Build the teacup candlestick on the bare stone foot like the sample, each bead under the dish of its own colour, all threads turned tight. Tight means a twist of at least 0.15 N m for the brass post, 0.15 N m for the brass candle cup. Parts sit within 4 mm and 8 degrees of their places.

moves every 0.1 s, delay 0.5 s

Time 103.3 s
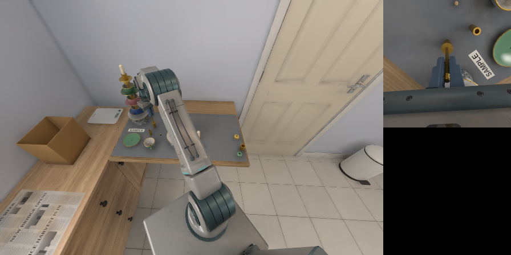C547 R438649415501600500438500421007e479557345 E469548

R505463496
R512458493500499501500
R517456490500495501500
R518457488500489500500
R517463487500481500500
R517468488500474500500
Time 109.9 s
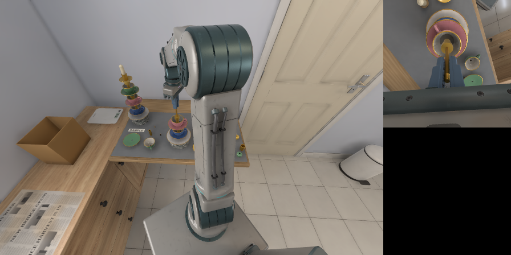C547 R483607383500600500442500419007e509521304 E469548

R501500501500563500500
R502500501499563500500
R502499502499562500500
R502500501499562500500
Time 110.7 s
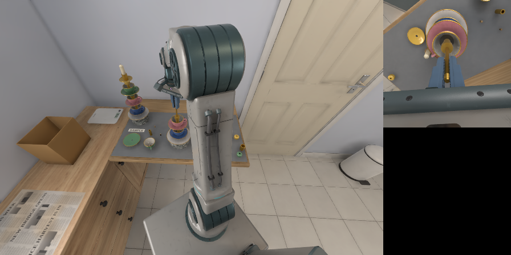C547 R483607383500600500420500560007e507521303 E469548

R502499501500562500500
R502499501500562500500
R502499501500558500500
R501499501500539500500
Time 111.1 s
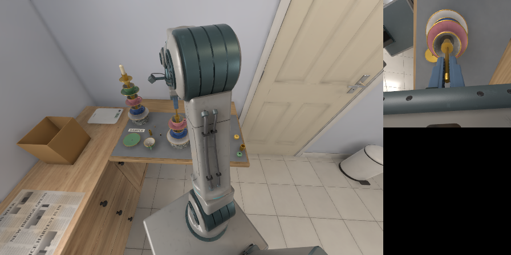C547 R483607383501600500491500600007e505521303 E469548

R501499501500517500500
hold
R502499500500501500500
hold
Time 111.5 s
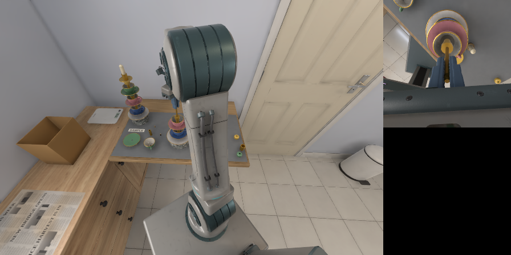C547 R483607383500600500568500573007e504521303 E469548

hold
R501500501500476500510
R501500501500451500500
R501500501500437500500
R500499501500436500500
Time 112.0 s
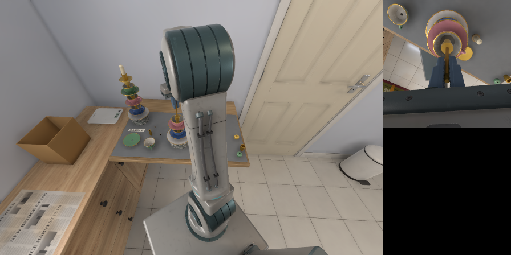C547 R483607383500600500584500555007e503521302 E469548

R499499501500436501500
R499500501500436501500
R500501500500436500500
R500500500501436500500
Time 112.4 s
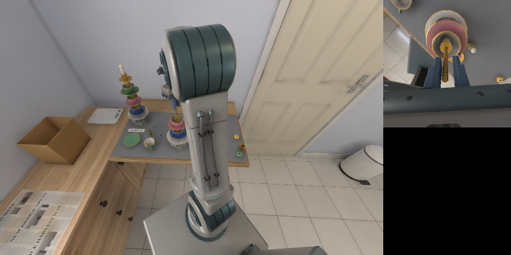C547 R483607383501600500554500584017e504521303 E469548

R499500499501436500500
R499500500500436501500
R499500500500436500500
R500500500500436500500
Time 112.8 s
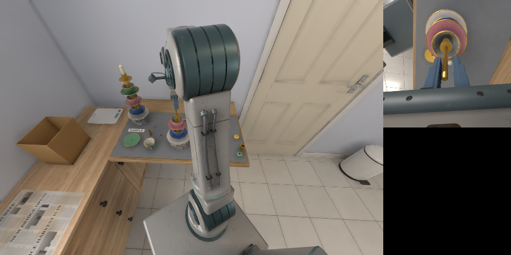C547 R483607383500600500470500595017e505521303 E469548

R500500499500436500500
R500499499500436501500
R500500500501436501500
R501500500501436501500
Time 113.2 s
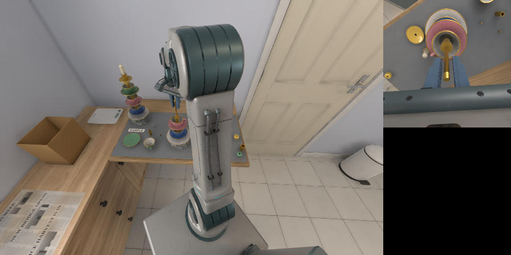C547 R483607383500600500407500537017e506521303 E469548

R501500499501436500500
R500499500500436500500
R500500500500436500500
R500500500501436500500
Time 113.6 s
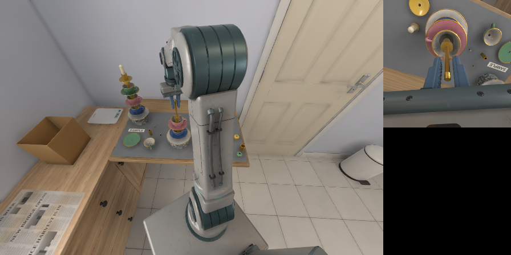C547 R483607383499600500412500452017e508521304 E469548

R501500500501436501500
R500500499501436501500
R500500500500436500500
R500500500501436500500
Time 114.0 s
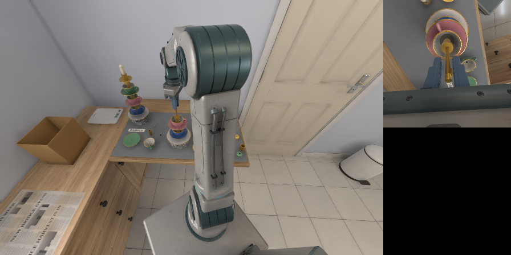C547 R483607383500600500481500402017e509521304 E469548

R500500500501436501500
R501500500500440501483e507500503
R500500500500461500500
R500500501500488500500
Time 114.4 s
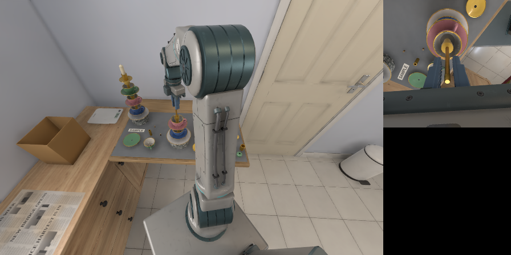C547 R483607383500600500564500423017e510521305 E469548

R501500500500520500500
R501500501500544500500
R501500501500558500500
R500500501500561500500
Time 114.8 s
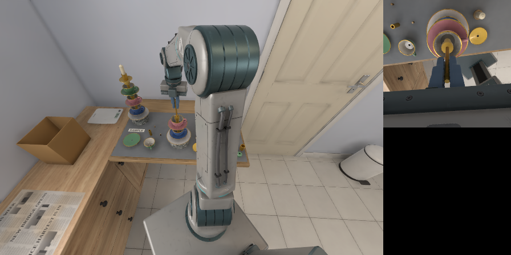C547 R483607383500600499600500496007e512522306 E469548

R500500501500561500500
R500500501499561500500
R500500501499562500500
R500500501499562500500
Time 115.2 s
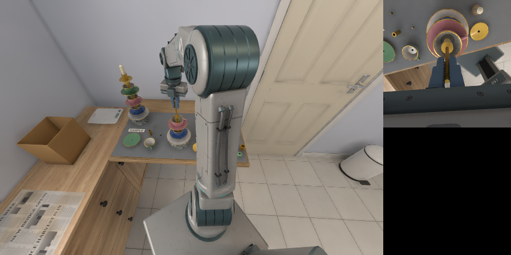C547 R483607383500600499593500464007e512521306 E469548

R500500501499561500500
R500500501499561500500
R500500501499561500500
R500500501499561500500
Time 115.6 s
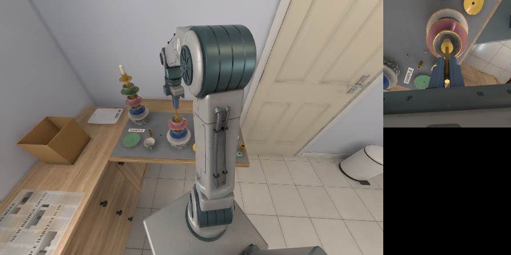C547 R483607383500600500536500407007e511521305 E469548

R500500501499561500500
R501500501499561500500
R501500501499561500500
R500500501499561500500
